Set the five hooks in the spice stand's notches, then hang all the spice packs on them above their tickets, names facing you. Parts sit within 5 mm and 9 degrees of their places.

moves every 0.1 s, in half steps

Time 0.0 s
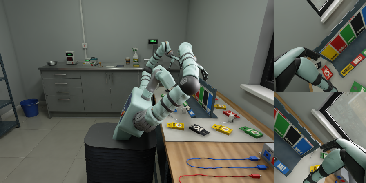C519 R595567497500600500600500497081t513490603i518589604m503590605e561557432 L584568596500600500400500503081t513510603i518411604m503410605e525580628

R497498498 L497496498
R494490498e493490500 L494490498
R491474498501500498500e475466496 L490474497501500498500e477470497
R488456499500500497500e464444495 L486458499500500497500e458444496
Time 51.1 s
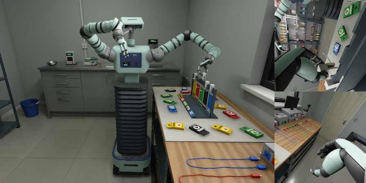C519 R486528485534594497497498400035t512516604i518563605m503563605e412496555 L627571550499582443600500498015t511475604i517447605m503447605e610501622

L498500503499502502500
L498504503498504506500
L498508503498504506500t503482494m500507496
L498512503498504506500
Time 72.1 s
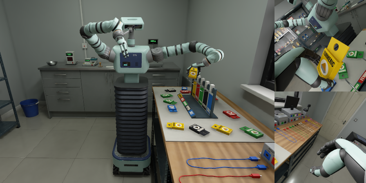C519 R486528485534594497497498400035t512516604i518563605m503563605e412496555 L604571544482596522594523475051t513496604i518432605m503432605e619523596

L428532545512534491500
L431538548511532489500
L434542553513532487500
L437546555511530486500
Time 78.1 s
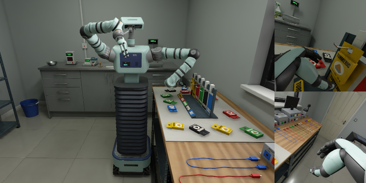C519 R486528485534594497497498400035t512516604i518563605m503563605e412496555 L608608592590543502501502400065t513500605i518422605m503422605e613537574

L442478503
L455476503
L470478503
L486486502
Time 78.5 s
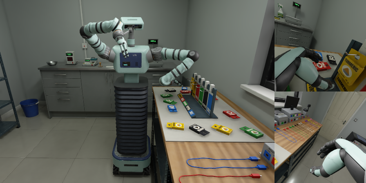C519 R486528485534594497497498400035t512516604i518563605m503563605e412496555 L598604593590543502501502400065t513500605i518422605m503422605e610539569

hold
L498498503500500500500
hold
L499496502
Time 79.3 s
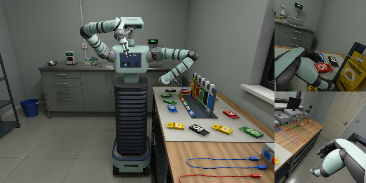C519 R489528484534594497499497400035t512516604i518563605m503563605e413496551 L597603595590543504503502400065t513500605i518422605m503422605e610539572

B513486538
B516484545
B518482552
B521480559
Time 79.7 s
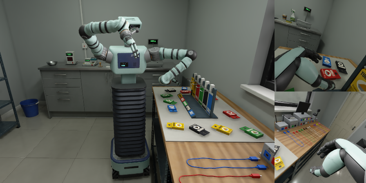C519 R502528478534594502514498401035t512516604i518563605m503563605e417496534 L593603603589543517518502402065t513500605i518422605m503422605e609539582

B523478565
B524476570
B526475574
B527474577
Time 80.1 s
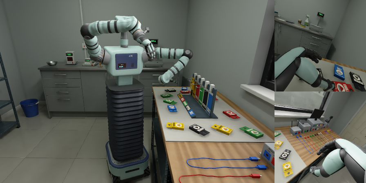C519 R523528474533594510534498406035t512516604i518563605m503563605e428496511 L586603615583543535538502408065t513500605i518422605m503422605e606539598

B528473579
B529473580
B529473581
B528473581
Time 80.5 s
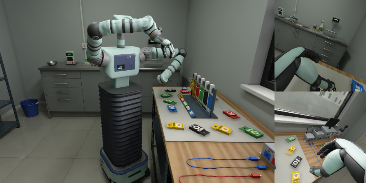C519 R547528473530594517556498417035t512516604i518563605m503563605e446496487 L573603626572543554559502420065t513500605i518422605m503422605e597539614

B528473580
B528474577
B526475574
B524477569
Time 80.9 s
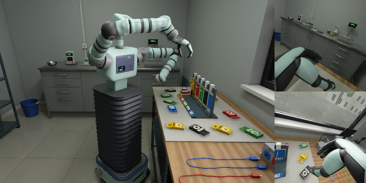C519 R570528479525594524574498433035t512516604i518563605m503563605e469496468 L560603634557543570577503436065t513500605i518422605m503422605e586539628

B523478564
B521480559
B518482553
B515485545
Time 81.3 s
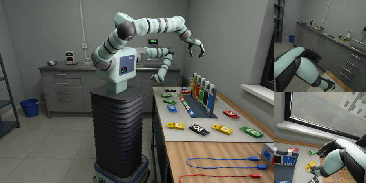C519 R585528487520594528584498446035t512516604i518563605m503563605e489496458 L550603637545543578586503449065t513500605i518422605m503422605e575539637

B513487537
B510490529
B507493521
B504495512
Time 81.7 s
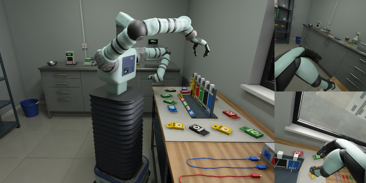C519 R595528493517594530590498456035t512516604i518563605m503563605e500496455 L542603639536543583591503459065t513500605i518422605m503422605e568539641

hold
hold
hold
L497498500
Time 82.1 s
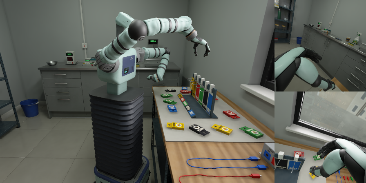C519 R595528494517594530590497456035t512516604i518563605m503563605e501496454 L541603639535543583592502460065t513500605i518422605m503422605e568539641

hold
hold
hold
hold
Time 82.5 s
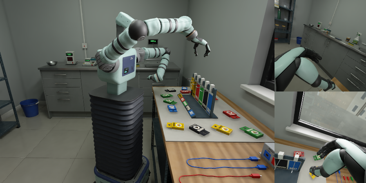C519 R595528493517594530590498456035t512516604i518563605m503563605e501496454 L542603639535543583592503460065t513500605i518422605m503422605e568539641

hold
L506500499496502502500t499503500i500497500m500497500
L520504497490506507500
L532508497483510512500
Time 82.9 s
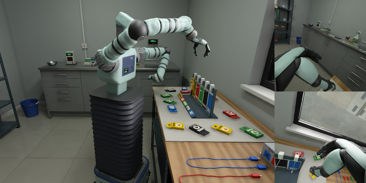C519 R595528494517594530590498456035t512516604i518563605m503563605e501496454 L544604639536547581591503458070t513502605i518420605m503420605e568538641

L541510496479512514500
L544508496475516516500
L544506498474518518500
L541504499474520518500
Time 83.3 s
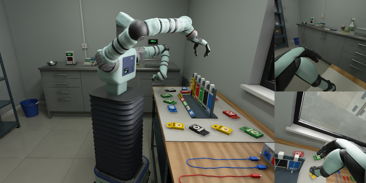C519 R595528494517594530590498456035t512516604i518563605m503563605e501496454 L554607638536565567585506448071t512503605i518419605m503419605e565531644

L540502498475522516500
L540502498477524517500
L541504499477524517500
L544506498479526517500
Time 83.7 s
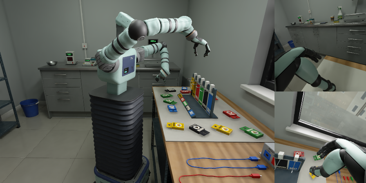C519 R595528494517594530590498456035t512516604i518563605m503563605e501496454 L563609637536581547574506433071t512503605i518419605m503419605e560526649

L545508497481528515500
L545510497482528514500
L545510497483530515500
L545510497486532515500
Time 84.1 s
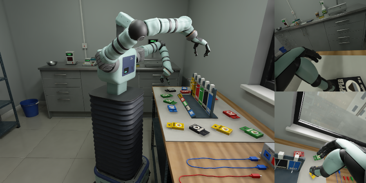C519 R595528494517594530590498456035t512516604i518563605m503563605e501496454 L574613636533590527557504418071t512503605i518419605m503419605e557524652

L545508497489532514500
L542508497491532516500
L541510496492532514500
L535514497494530511500
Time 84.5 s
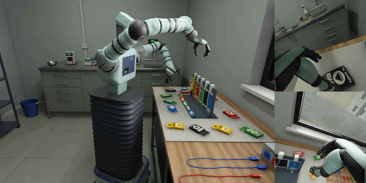C519 R595528494517594530590498456035t512516604i518563605m503563605e501496454 L584616635527596513535503406071t512503605i518419605m503419605e557524652

L527518498496524509500
L517518498496514505500
L508516499499508502500
L501508498
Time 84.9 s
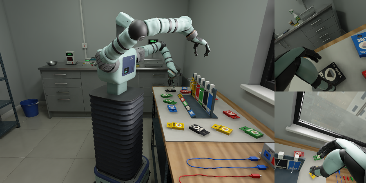C519 R595528494517594530590498456035t512516604i518563605m503563605e501496454 L589620634523597507523502403071t512503605i518419605m503419605e559525650

hold
hold
L497502500
L497512500
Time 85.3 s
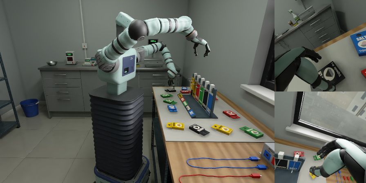C519 R595528494517594530590498456035t512516604i518563605m503563605e501496454 L589622635523597507523502403071t512503605i518419605m503419605e559526650

L497522500
L497528500t500498500i500502500m500503500
L497528500t500495500i500505500m500505500
L496524499
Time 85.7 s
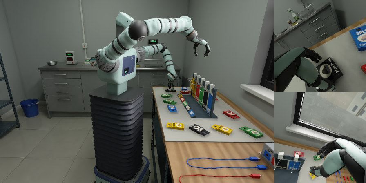C519 R595528494517594530590498456035t512516604i518563605m503563605e501496454 L589628635523597507523502403065t513500605i518422605m503422605e562530648

L498514499t500496500i500505500m500505500
L498506499t500496500i500505500m500505500
Lt500496500i500505500m500505500
Lt500496500i500505500m500505500
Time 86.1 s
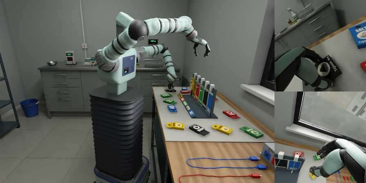C519 R595528494517594530590498456035t512516604i518563605m503563605e501496454 L589630635523597507523502403055t513495605i518428605m503428605e563531647

Lt500496500i500505500m500505500
Lt500501500i499500500m501500500
Lt500495500i500502500m500501500
Lt500489500i500505500m500502500
Lt501486499i500507499m500504499
Li500508499
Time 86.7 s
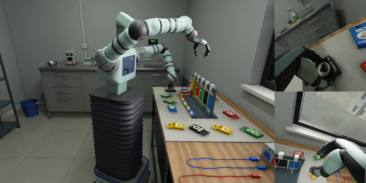C519 R595528494517594530590498456035t512516604i518563605m503563605e501496454 L589630635523597507523502403051t513493605i518430605m503429605e563531647

Lt501487499i500509499m500506499
L497488500
L497476498497500500500
L495466494494500501500
